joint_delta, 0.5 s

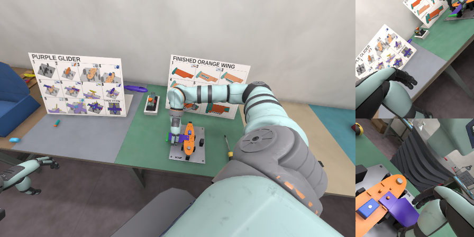R joints 40 72 -52 107 -99 96 53, 333 -274 851, -2 0 -100, -68 73 1, 53, tips 13 6 105, 18 71 105, 3 71 105. L joints 68 76 -74 126 76 -50 44, 430 168 932, 0 1 -100, -70 71 1, 58, tips 12 -4 104, 18 -75 106, 3 -75 106. Torso joints 259. Base. Head -40 46. Camera 110 -52 1381, 45 -44 -77, -64 -77 7

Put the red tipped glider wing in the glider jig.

R516568555571554527546499t500501500i500500500m500500500 L500500500501499500501499t500500500i500500500m500500500 B500500500 E500500
